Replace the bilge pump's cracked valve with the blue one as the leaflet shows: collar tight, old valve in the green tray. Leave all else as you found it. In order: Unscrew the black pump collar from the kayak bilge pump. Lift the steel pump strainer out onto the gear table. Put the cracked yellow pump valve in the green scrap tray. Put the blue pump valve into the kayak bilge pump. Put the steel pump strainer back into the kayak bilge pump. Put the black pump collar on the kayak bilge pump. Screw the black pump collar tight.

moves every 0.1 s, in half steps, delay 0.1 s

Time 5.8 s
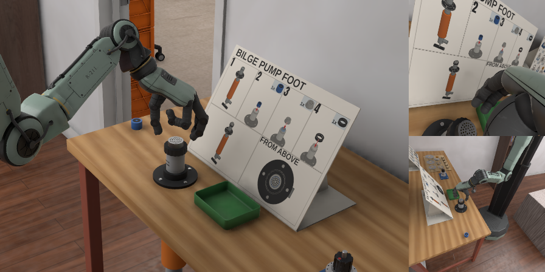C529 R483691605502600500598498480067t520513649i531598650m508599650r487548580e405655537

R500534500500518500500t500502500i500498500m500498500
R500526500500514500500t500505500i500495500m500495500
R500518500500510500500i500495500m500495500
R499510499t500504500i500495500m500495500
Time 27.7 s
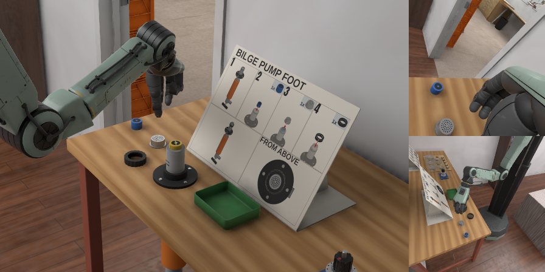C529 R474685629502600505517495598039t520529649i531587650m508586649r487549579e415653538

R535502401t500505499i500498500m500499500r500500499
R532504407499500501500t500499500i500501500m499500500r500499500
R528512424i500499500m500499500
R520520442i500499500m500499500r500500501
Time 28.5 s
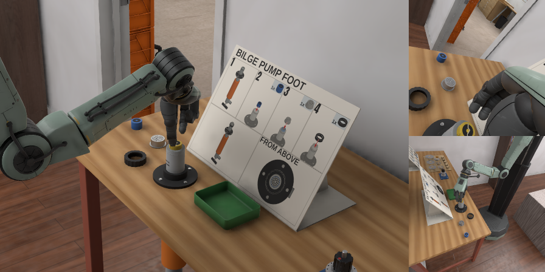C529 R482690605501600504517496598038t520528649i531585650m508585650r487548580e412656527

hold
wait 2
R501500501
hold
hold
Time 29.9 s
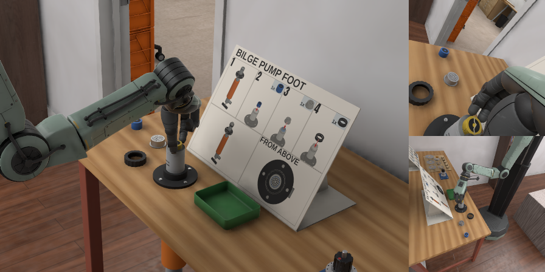C529 R483695605501600504517496598028t520532649i531579650m508580650r487548580e411656526

Rt500499500i500495500m500501499
Rt500499500i500495500
Rt500504499i500499500m500497500r500500499
Rt501511498i499499499m500495499r500500497
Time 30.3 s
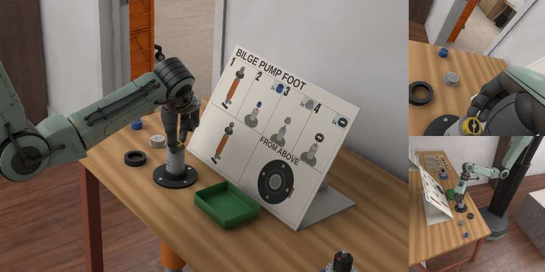C529 R483695605501600504517496598027t519532649i531576650m508580650r487548580e411656526

Rt501515496i499497498m500493498r500500496
R500492500i499495498r500500496
R500478500i499493498r500500496
R506462495500496500500m500495499r500500497
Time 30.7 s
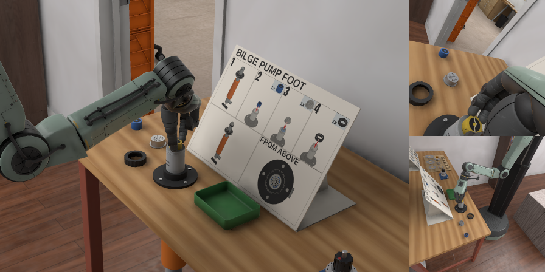C529 R483692605501600504517496598023t519536648i531577650m508577649r487548574e411656526

R518450484500490500500t501511498r500500497
R534458464500486500500r500501497
R554478441500484500500
R567494429500482503500r500501497
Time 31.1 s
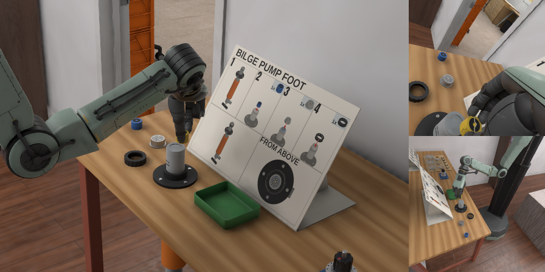C529 R490685597501600504508496600023t519535649i531577650m508577649r487549571e419654527

R572500424500482503500
R570502426500484500500
R568504426499484499500r500502498
R560518432497482500500
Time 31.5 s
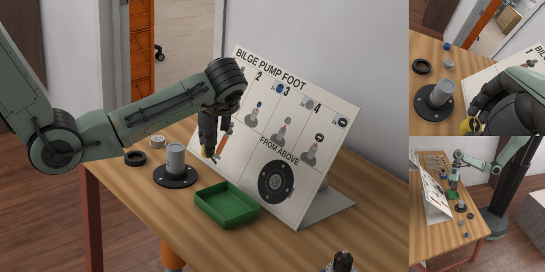C529 R505686580500600505495495600023t519535649i531577650m508577649r487550568e432649524

R550542445499482501500
R534560464500484500500
R517562482499488499500
R504550496499492499500
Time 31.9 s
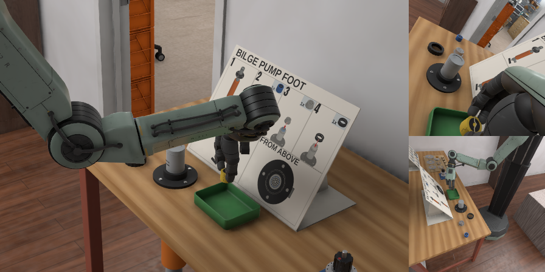C529 R513697572499600505482495598023t519535649i531577650m508577649r487552567e440645522

R499534499
R500518500
hold
hold
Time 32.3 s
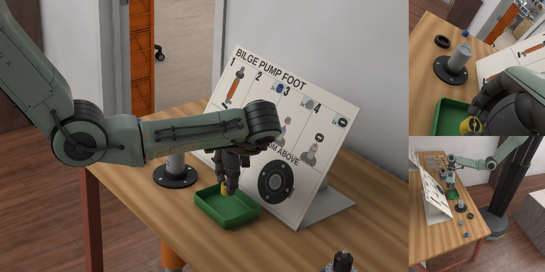C529 R513702571499600505481495598023t519535649i531577650m508577649r487552567e441645522

R499500501499500499500
hold
hold
R500512500
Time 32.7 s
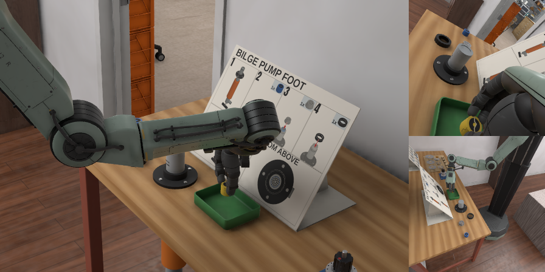C529 R513702572499600504481496598023t519535649i531577650m508577649r487552567e440645523

R501528499
R501536499t502512497m499495498
R500536500
R500530500
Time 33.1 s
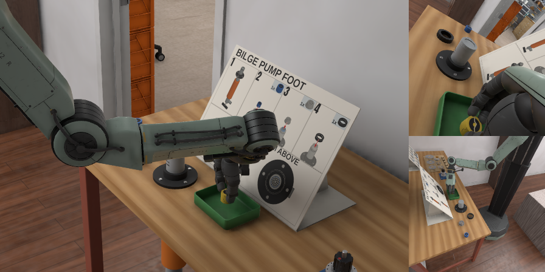C529 R513710571499600504481496598023t520535649i531577650m508577649r487552567e441645523

R500520500t501509498i499495499m500497499
R500510500t500503500i500498500m500499500
R500504500t500499500i500501500m500501500
hold
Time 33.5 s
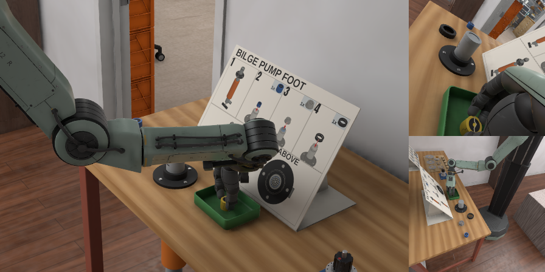C529 R513712571499600504481496598025t519534649i531578650m507577650r487552567e442644523

Ri500501500m500501500
Rt500499500i500501500m500501500
Rt500497500i500503500m500503500
Rt500493500i500506500m500507500r500499503
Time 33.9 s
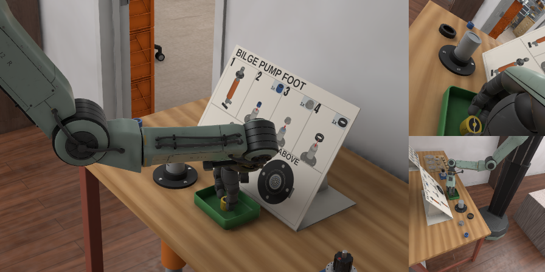C529 R513712571499600504481496598030t519532649i531581650m507580649r487552567e441644523

Rt500495500m501505500r500499506
Ri500503500r500499506
Rm500501500r500499507
Rr500499506
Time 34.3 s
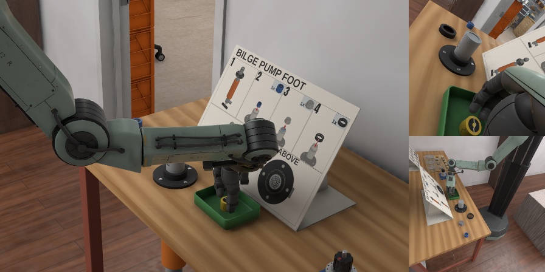C529 R513712571499600504481496598038t519528649i531585650m508584649r487550575e441644523

R500498500r500498505
R500484500
R500466500500502500500
R499444499
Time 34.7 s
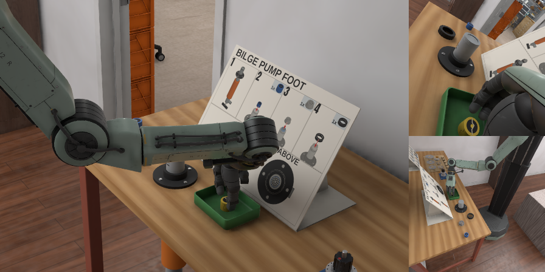C529 R513707571500600504482496598038t519527649i531585650m508585649r487548579e441645523

R497428500500504500500
R492414510501508501500
R486410523500508503500
R471430548499508501500
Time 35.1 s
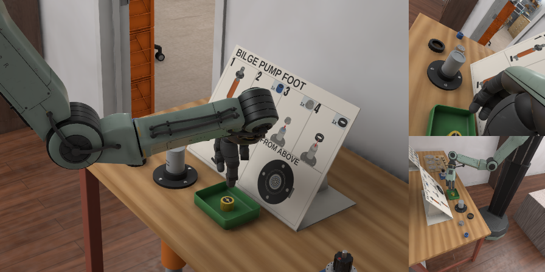C529 R512691574500600504486496599038t519527649i531585650m508585649r487548579e438646523

R455460573500508500500
R446484586501508501500
R443496589501508501500
R443500589500506500500
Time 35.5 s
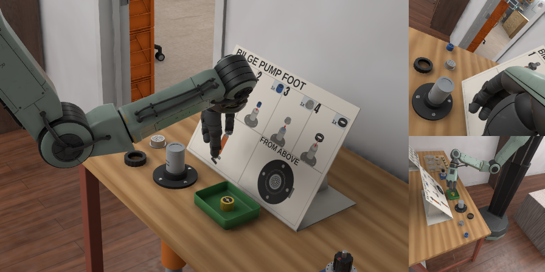C529 R500685594500600504493496600038t519527649i531585650m508585649r487548579e431649528

R443500589500506500500
R444500591501508501500
R443500589501508501500
R443500589503506500500
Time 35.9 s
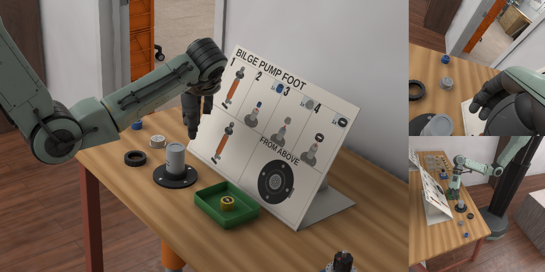C529 R489685611499600503498497600038t519527649i531585650m508585649r487548579e425651534

R444500588501506499500
R444500588501508499500
R444498588503508500500
R443498589503508500500
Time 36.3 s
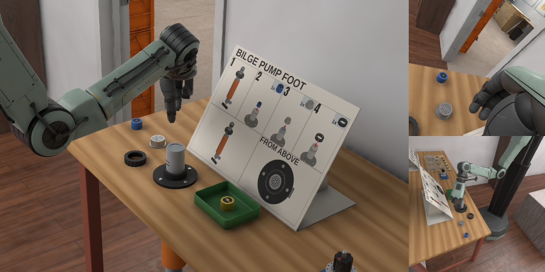C529 R475685633500600504504496600038t519527649i531585650m508585649r487548579e420650541

R443500589501508499500
R443500589501506499500
R444500588503506500500
R447506588501508501500
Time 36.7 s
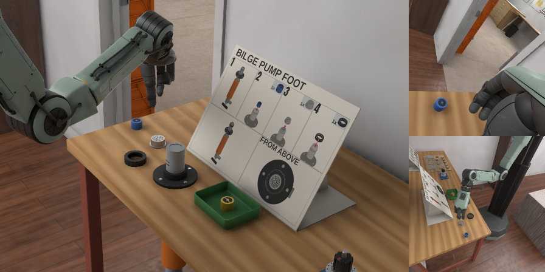C529 R463685653500600504510496599038t519527649i531585650m508585649r487548579e417648550

R449518584500508500500
R458542567501508499500
R472568544501508499500
R488574519503506500500
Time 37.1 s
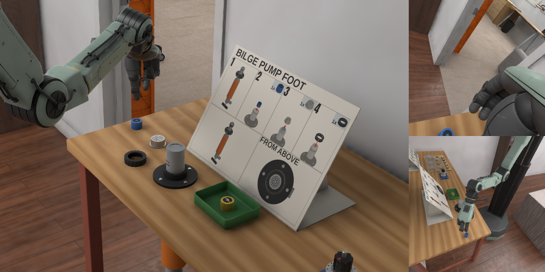C529 R455694665500600503515497599039t519527649i531585650m508585649r487548579e414645558

R496566504503504500500
R502548496
R502530496501502499500
R501516499
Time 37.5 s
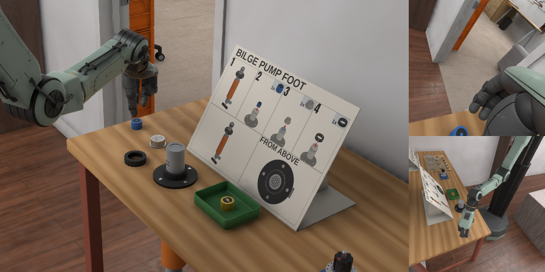C529 R454705666500600504518496598039t519527649i531585650m508585649r487548579e413646557

hold
hold
hold
R500512497
R499524499
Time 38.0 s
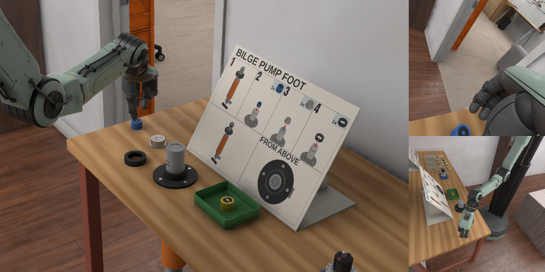C529 R455706666501600504518496598039t519527649i531585650m508585649r487548579e413646557

R499530499
R499530499t500502500i500498500m500499500
R499526499t500506500i500495500m500496500
R500518500i500495500
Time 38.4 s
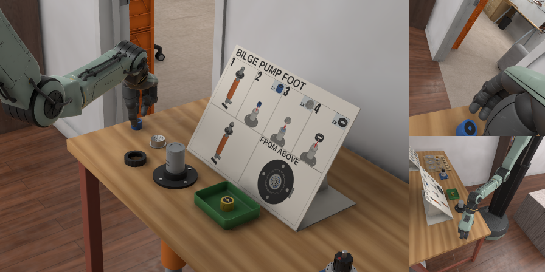C529 R454713665501600504518496598034t519530649i531583650m508584649r487548579e413646557

Rt500505500i500495500m500496500
Rt500505500i500495500m500496500
Ri500495500m500496500
R499500499t500499500i500500499m500496501
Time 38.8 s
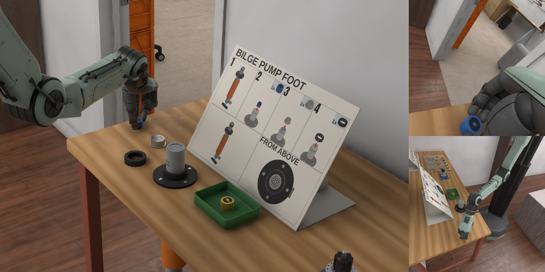C529 R454714666501600504518496598025t519534649i531578650m508579650r487548579e413646557

Ri500500499m500496500
Rt500503499i500498500m501500500
Rt501509498i499495500m500499499r500500499
Rt501511498r500500496
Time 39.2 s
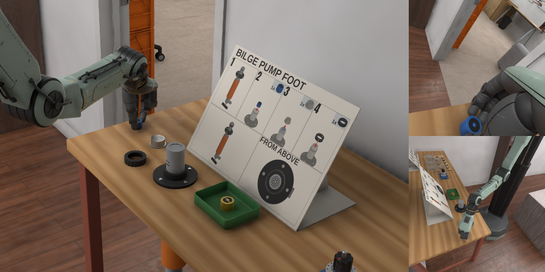C529 R454714665501600504518496598025t519533649i531578650m508577650r487548579e413646557

R500498500t501511498i499494499m500497499
R500484500i499494498m500496498r500500496
R500466500i499493498r500500497
R500444500r500500497
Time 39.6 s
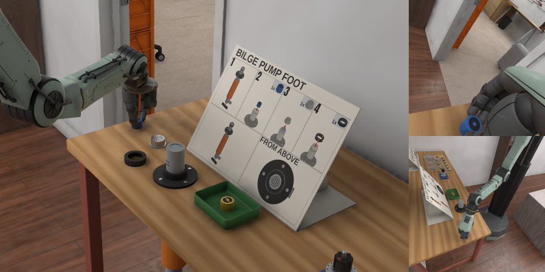C529 R454712665501600504518496598023t519535649i531577650m508577650r487548575e413646557

R500426500t501511497r500501497
R503412494i499493498r500501497
R509406483t502513497m500495499r500501497
R522424456i499492497m500495498r500501497
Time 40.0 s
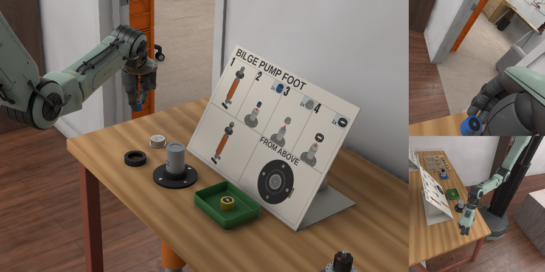C529 R455695664501600505518495598023t519535649i531577650m508577649r487549571e413647555

R533450430i499492498
R541476412t502513496r500501498
R546492408r500502499
R546500405
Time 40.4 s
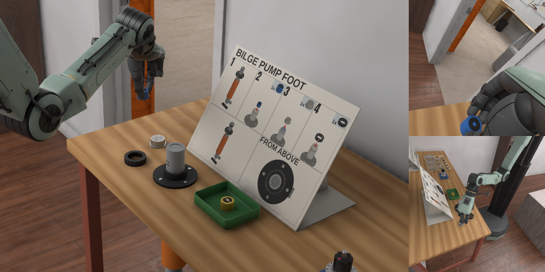C529 R462685649501600505518495598022t519536649i531577650m508577649r487550568e413651545

R546502405
R546502405
R546502405
R545502406
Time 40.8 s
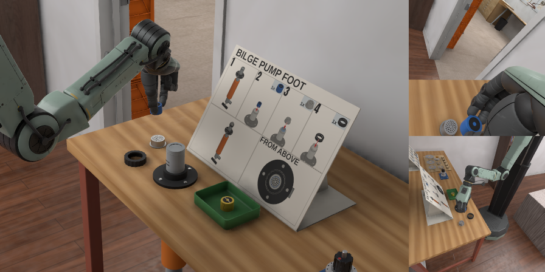C529 R473685625501600505518495598022t519536648i531577650m508577649r487552568e413654535

R543502413
R538506426
R530512441
R521518460
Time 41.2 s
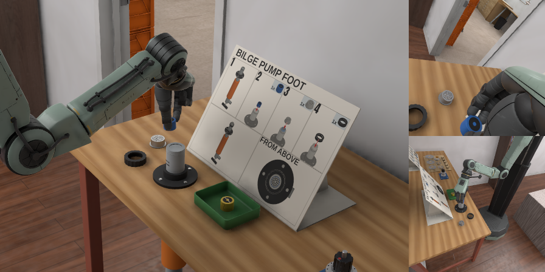C529 R480686610501600505518495598022t519536648i531577650m508577649r487552568e413655528

R510524475
R505526488
R503522495
R501512499
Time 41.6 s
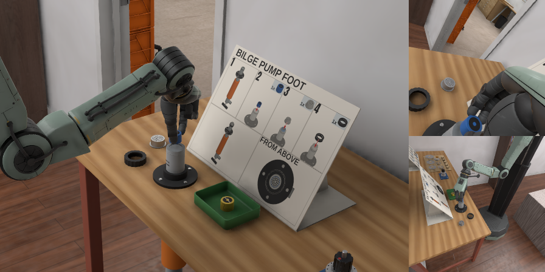C529 R483691605501600504517496598022t519536648i531577650m508577649r487552568e412656527

hold
hold
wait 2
R500502497
R500504497
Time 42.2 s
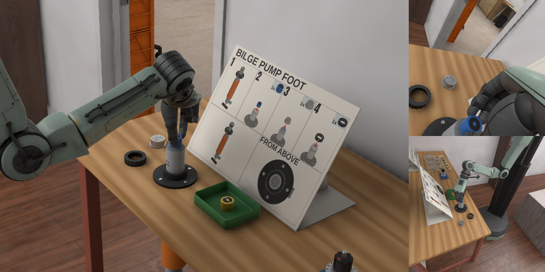C529 R483692605501600504518496598022t519536648i531577650m508577649r487552568e412656526

R500506497
R500508500
R500510500
R500510500
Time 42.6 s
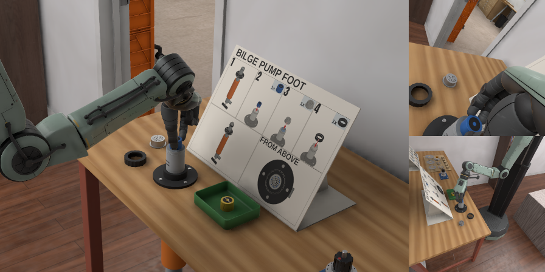C529 R483694604501600504518496598022t519536648i531577650m508577649r487552568e411656526

R500508500
R500506500t501506499i499495499m500498499
R500504500t499500500i500499500m500499500
Rt500499500i500501500m500501500
